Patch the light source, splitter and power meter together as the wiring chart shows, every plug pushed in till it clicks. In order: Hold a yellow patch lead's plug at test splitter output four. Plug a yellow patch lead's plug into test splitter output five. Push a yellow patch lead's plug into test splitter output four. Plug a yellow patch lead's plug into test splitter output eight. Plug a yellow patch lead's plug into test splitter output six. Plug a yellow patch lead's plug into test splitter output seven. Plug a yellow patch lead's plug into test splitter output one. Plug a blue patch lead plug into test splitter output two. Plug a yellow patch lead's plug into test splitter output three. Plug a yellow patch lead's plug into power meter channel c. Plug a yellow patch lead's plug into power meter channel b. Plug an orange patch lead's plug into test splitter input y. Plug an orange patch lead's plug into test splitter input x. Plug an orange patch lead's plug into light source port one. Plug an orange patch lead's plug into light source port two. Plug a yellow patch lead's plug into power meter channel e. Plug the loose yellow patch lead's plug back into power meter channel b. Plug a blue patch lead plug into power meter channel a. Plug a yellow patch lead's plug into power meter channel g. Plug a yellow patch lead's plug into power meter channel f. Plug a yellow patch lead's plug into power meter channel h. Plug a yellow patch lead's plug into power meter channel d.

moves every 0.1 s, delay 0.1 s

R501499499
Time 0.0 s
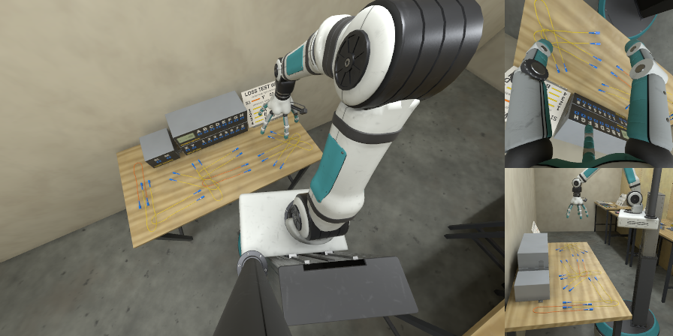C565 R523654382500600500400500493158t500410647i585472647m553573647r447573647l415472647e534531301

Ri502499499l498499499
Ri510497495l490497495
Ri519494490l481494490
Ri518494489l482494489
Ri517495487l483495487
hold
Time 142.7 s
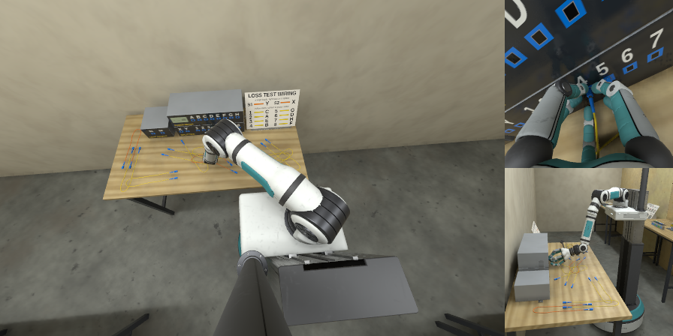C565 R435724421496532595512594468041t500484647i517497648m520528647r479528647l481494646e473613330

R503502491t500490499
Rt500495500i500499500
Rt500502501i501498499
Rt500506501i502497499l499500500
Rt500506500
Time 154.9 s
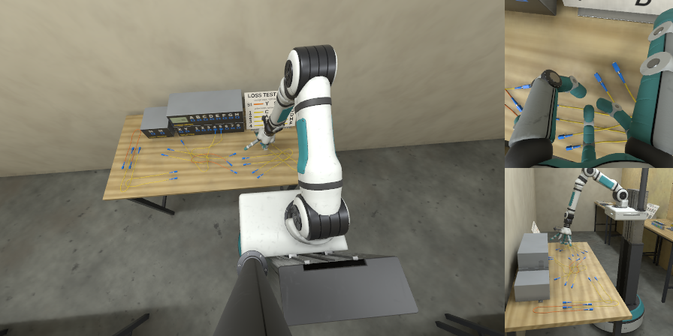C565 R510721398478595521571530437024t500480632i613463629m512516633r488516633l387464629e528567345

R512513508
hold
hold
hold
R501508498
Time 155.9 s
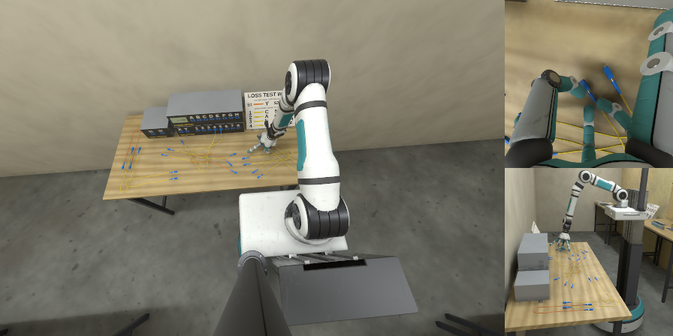C565 R514735400477595520571531437024t500480632i612463629m512516633r488516633l387464629e531579351

hold
hold
hold
Rt500503500m498498500r502498500
Rt500505500m497497500r503497500
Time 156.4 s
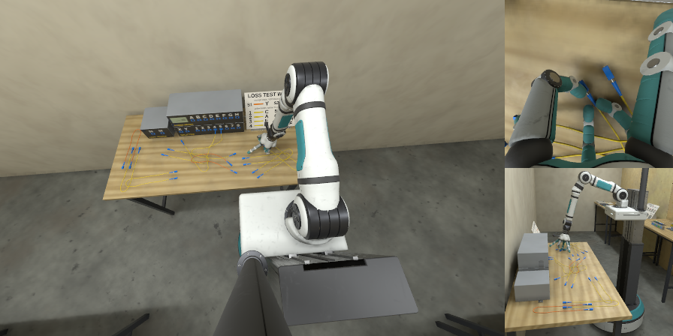C565 R514736400477595520571530437023t500480632i612463629m512515632r488515632l387464629e531581353

R500501500m497497500
R500501500t500500499m500501500r500501500
Rt500502499i499501501m499499499r501499499l502500501
Rt500504498i495502504m498497499r502498499l505501505
Ri494502505m498497499r502498499l506502505
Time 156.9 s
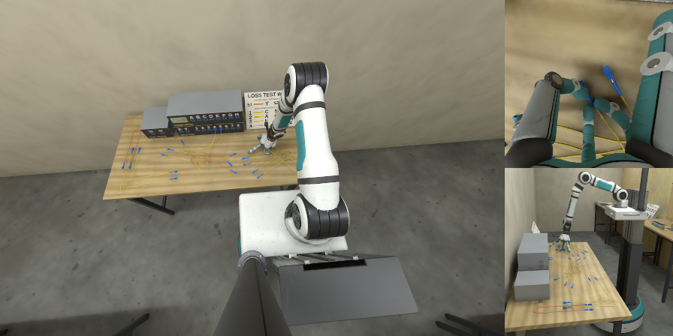C565 R514736400478595520571530437015t500485631i612464630m510512631r490512631l389464630e531581353

Ri494502505m498498499r502498499l506502505
Ri494502505l506502505
Ri494502505m498499499l506502505
Rt500501500i494502504l506502504
Ri494502504l506502504
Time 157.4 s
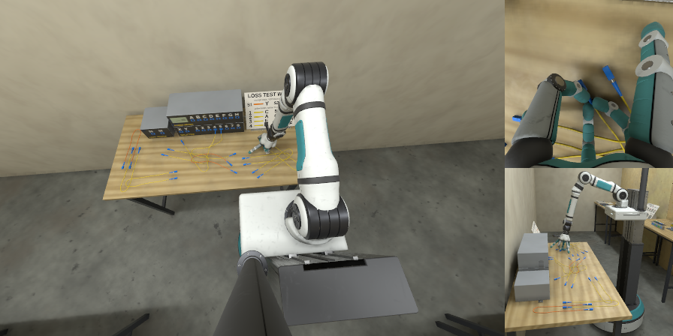C565 R514737400477595520571530437010t500488630i602467638m509510631r491510631l397467638e531581353

Ri494502504l506502504
Ri493502504m498499499r502499499l507502504
hold
R500498499
R500494499i497501501r503498499l503501501
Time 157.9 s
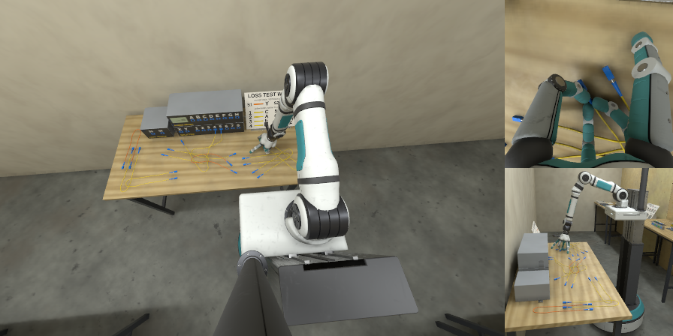C565 R514737400477595520571530437009t500489630i593470643m508510631r491510631l407470643e531581353

R500482500i497501501m498499499l503501501
R501465500i497501501l503501501
R501465498r502499499
R501481498i501500500l499500500
Ri503499499m498500500r501500500l497499499
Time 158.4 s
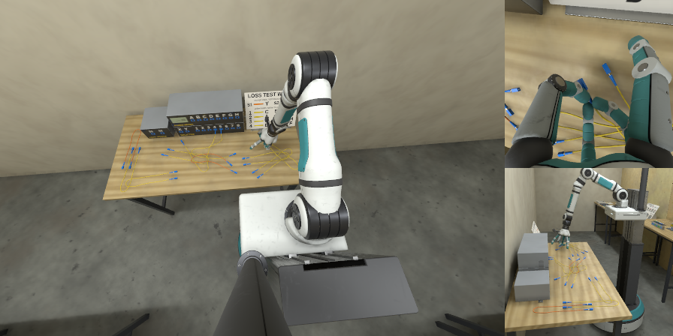C565 R513724401477595521571531437008t500489630i589471645m509510631r492509631l410471645e531571348

Ri504499498l496499498
Rt500499501i504499498l496499498
Ri497501501l502501500
Ri494502502l505502502
Ri486505506l514504506
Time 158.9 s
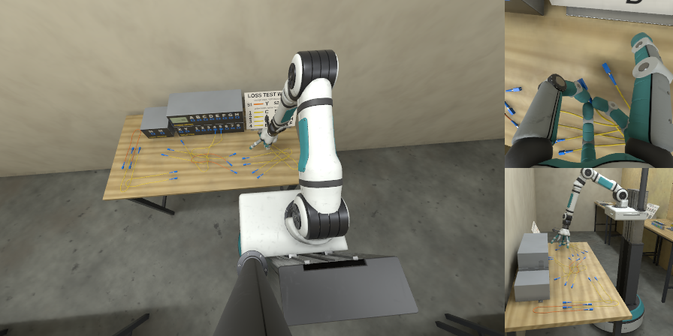C565 R513724400477595521571531437009t500489631i592470644m508510632r492510632l408470643e532571348

Ri486505505l514504506
Ri485505505l515505505
Ri485505504l515505504
Ri485505503l515505503
Ri485505502l515505502
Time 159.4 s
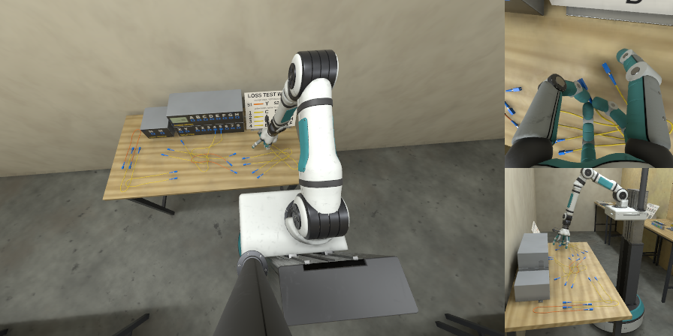C565 R513724400477595521571531437009t500489631i568478651m508510632r492510632l431478651e532571348

Ri485505501l515505502
Ri485505501l515505501
hold
hold
hold
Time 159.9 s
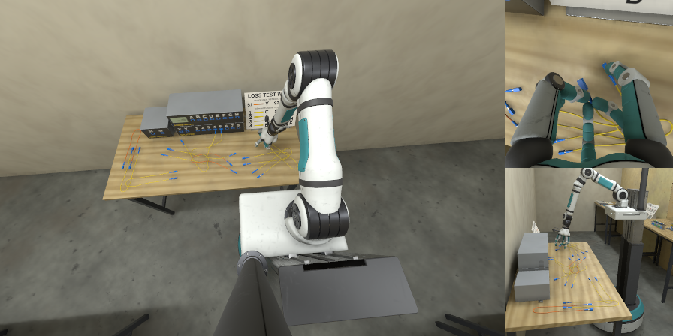C565 R513724400477595520571531437009t500489631i550484653m508510632r492510632l449484653e532571348

Ri497501499l503501499
Ri485505498l515505498
hold
Ri487504498l513504498
Ri488503498l511504498
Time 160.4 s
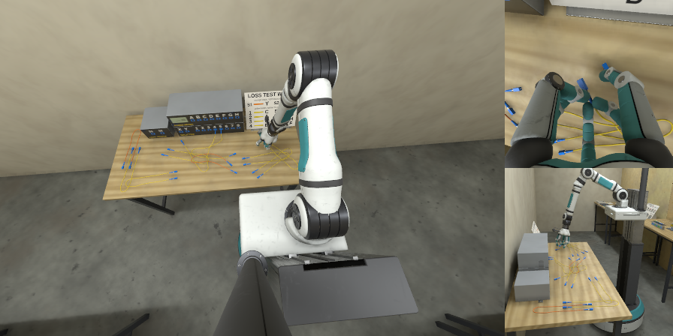C565 R513724400477595521571531437009t500489631i536488651m508510632r492510632l463488651e532571348

Ri489503498l511503498
Ri490503498l510503498
Ri490504498l510503498
hold
hold
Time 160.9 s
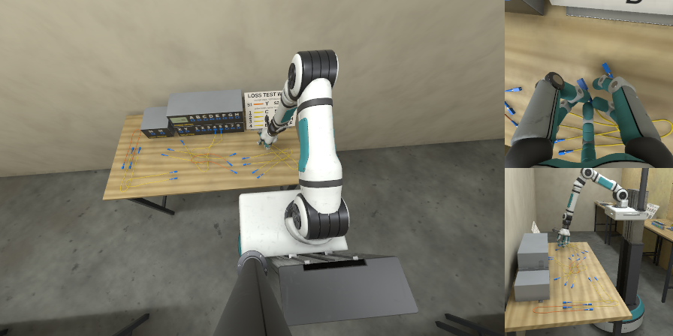C565 R513724400477595520571531437009t500489631i521493649m508510632r492510632l478493649e532571348

Rt500496508i494502500l506502500
Ri494502500l506502500
Rt500497507i494502500l506502500
Rt500495507i493502498l506502499
Rt500494507i494502498l507503498
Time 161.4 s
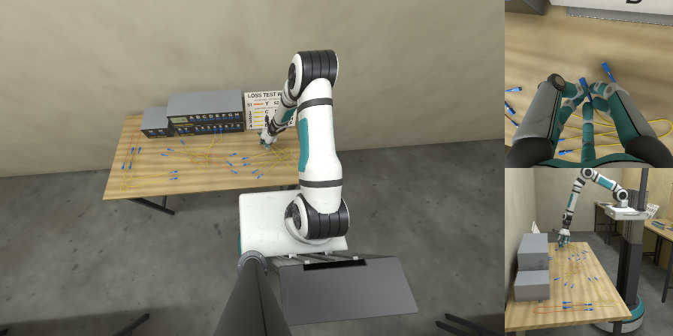C565 R513724400477595520571531437012t500485639i513496648m508510632r491509632l486495648e531571348

Rt500492507i495501498
hold
hold
hold
Rt500499499i488504493m504505499r496505499l512503493
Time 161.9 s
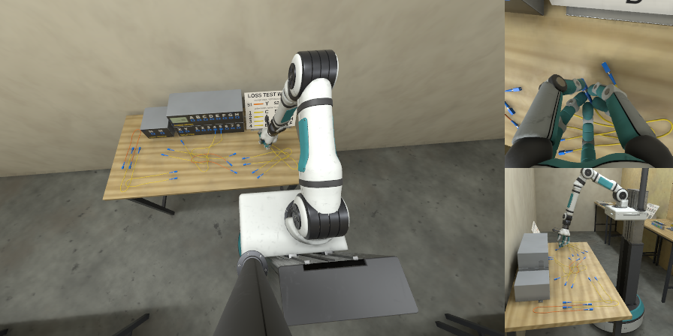C565 R513724400477595521571531437018t500476647i510497648m508510632r491510632l490497647e532571348

Rt500499498i487504492m506510507r494510507
Rt500499497i488503493m506510507r494510507
Rt500499499i489501494m505508505r496508505l511501494
Rt500500501i490500494m504505504r497505504l511500494
hold
